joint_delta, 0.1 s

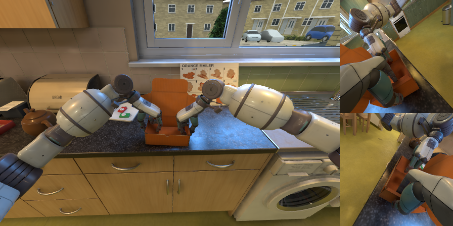R joints 101 42 -72 98 96 -71 -35, 718 -86 39, 0 -9 -100, 7 99 -9, 0, tips 21 44 153, 25 67 152, 9 57 76. L joints 86 35 -47 94 90 -87 -44, 729 91 56, 1 1 -100, 3 100 1, 24, tips 22 -26 153, 22 -87 154, 9 -54 92. Torso joints 427. Base. Head 0 34. Camera 227 0 490, 83 0 -56, 0 -100 0

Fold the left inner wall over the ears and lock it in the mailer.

R497499499495503500496500t504527489i504482491m500499503 L505498492500491494505476t502470492i504526492m500500496 B500500500 E499500
